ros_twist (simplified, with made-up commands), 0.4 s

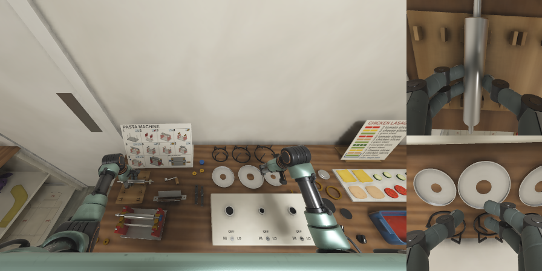R 457 -329 192, 23 0 -97, -3 100 -1, 24, tips 0 -21 146, 12 20 147, -12 20 147. L 466 421 40, 0 0 -100, -100 0 0, 18, tips 0 17 144, 12 -18 146, -12 -18 146. Base. Head 0 49. Camera 132 1 843, 65 0 -76, 0 -100 0

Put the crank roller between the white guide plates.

right_twist: {linear: {x: -0.001, y: 0.000, z: 0.000}, angular: {x: 0.00, y: 0.00, z: 0.00}}
right_gripper: {position: 0.024}
right_thumb: {thumb_x: 0.000, thumb_y: 0.000, thumb_z: 0.000}
right_index: {index_x: 0.000, index_y: 0.000, index_z: 0.000}
right_middle: {middle_x: 0.000, middle_y: 0.000, middle_z: 0.000}
left_twist: {linear: {x: -0.078, y: 0.184, z: 0.077}, angular: {x: 0.56, y: 0.12, z: -0.49}}
left_gripper: {position: 0.003}
left_thumb: {thumb_x: 0.000, thumb_y: 0.000, thumb_z: 0.000}
left_index: {index_x: 0.000, index_y: 0.000, index_z: 0.000}
left_middle: {middle_x: 0.000, middle_y: 0.000, middle_z: 0.000}
cmd_vel: {linear: {x: 0.000, y: 0.000}, angular: {z: 0.000}}
head: {pan: 0.00, tilt: 0.00}
